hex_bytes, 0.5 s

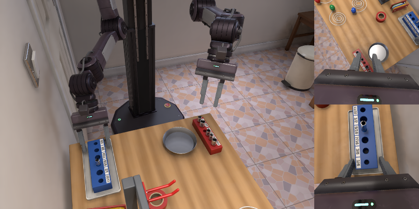R -200 646 495, 15 86 -48, -96 0 -29, 68. L 158 485 536, -16 86 -49, -94 1 33, 30. Camera 671, 0 68 73, 100 0 0

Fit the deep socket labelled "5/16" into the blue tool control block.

8747FF738800800800620800800800800800800BA9
